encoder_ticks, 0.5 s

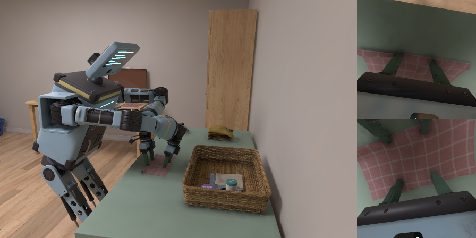R joints 113 3 -111 65 -68 78 -119, 500 -1 16, -28 2 -96, 7 100 0, 68. L joints 118 11 -114 113 72 -68 101, 398 5 15, 18 -2 -98, 8 100 -1, 68. Torso joints 424. Base. Camera 811 -1305 622, -18 95 -25, 98 19 1
3334,2087,786,2793,1277,2932,695,68,3388,2178,748,3330,2867,1271,3202,68,424,0,0,2048

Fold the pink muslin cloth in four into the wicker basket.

3334,2086,783,2795,1273,2930,702,61,3385,2180,746,3330,2861,1275,3205,60,423,0,0,2048
